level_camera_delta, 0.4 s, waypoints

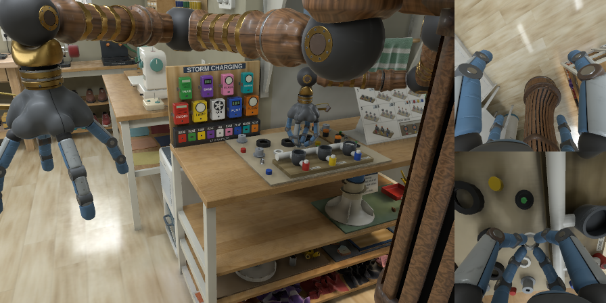R 321 576 1389, 0 100 1, -54 1 -84, 24, tips 0 -22 175, 25 0 176, 0 22 175, -23 -2 176. L -293 312 551, 0 100 0, -65 1 76, 195, tips 0 110 179, 110 0 179, 0 -110 179, -110 0 179. Camera 639, 0 41 91, 100 0 0

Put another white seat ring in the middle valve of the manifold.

R545446443499500500485t500520487i465500476m501468478r534502477 L500500500
